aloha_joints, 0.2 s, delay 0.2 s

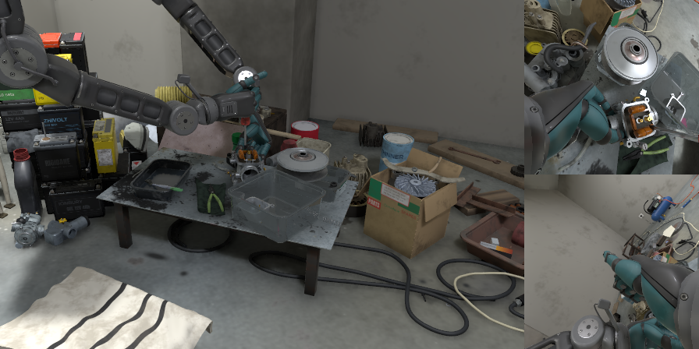R joints -3 -8 -23 64 162 -29 -83, 491 92 250, 38 93 5, 92 -38 3, 0, tips 66 95 80, 22 43 67, 5 44 67, -12 40 63. L joints 39 16 -83 38 107 -33 26, 479 72 56, -42 -70 -57, -76 -7 65, 20, tips 18 -19 125, 17 -62 126, 6 -45 62, -10 -43 55. Torso joints 9. Base. Camera 459 -1126 639, 4 89 -46, 100 -4 2
[0.682, 0.287, -1.451, 0.665, 1.874, -0.580, 0.451, 0.20, 0.018, -0.019, 0.125, 0.017, -0.062, 0.126, 0.006, -0.045, 0.062, -0.010, -0.043, 0.055, -0.049, -0.141, -0.400, 1.113, 2.835, -0.504, -1.442, 0.00, 0.066, 0.095, 0.080, 0.022, 0.043, 0.067, 0.005, 0.044, 0.067, -0.012, 0.040, 0.063, 0.009, 0.000, 0.000, 0.000]

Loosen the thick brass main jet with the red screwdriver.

[0.683, 0.284, -1.452, 0.658, 1.874, -0.582, 0.452, 0.04, 0.021, -0.043, 0.119, 0.020, -0.041, 0.117, 0.006, -0.045, 0.062, -0.010, -0.043, 0.055, -0.046, -0.140, -0.399, 1.111, 2.835, -0.503, -1.439, 0.00, 0.064, 0.096, 0.080, 0.023, 0.045, 0.064, 0.005, 0.046, 0.063, -0.012, 0.042, 0.060, 0.009, 0.000, 0.000, 0.000]
